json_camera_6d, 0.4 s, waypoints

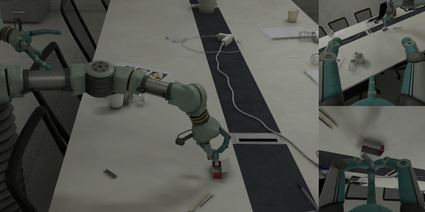R 186 156 1441, 39 77 51, 19 -61 77, 13, tips 0 -15 131, 13 6 132, -13 6 132. L -415 -206 1659, 92 38 -9, -18 21 -96, 142, tips 0 82 147, 71 -41 147, -71 -41 147. Camera 890, 2 -88 -47
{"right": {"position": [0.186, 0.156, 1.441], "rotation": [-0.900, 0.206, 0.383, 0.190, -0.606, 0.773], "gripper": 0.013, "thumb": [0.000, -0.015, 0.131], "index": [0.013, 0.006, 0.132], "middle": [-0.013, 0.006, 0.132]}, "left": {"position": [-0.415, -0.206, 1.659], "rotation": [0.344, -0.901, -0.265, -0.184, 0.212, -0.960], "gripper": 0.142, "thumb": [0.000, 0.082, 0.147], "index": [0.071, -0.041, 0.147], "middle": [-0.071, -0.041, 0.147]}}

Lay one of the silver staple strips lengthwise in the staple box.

{"right": {"position": [0.186, 0.177, 1.454], "rotation": [-0.905, 0.188, 0.382, 0.194, -0.616, 0.763], "gripper": 0.000, "thumb": [0.000, -0.015, 0.131], "index": [0.010, 0.006, 0.130], "middle": [-0.010, 0.006, 0.130]}, "left": {"position": [-0.415, -0.206, 1.659], "rotation": [0.344, -0.901, -0.265, -0.185, 0.211, -0.960], "gripper": 0.142, "thumb": [0.000, 0.082, 0.147], "index": [0.071, -0.041, 0.147], "middle": [-0.071, -0.041, 0.147]}}
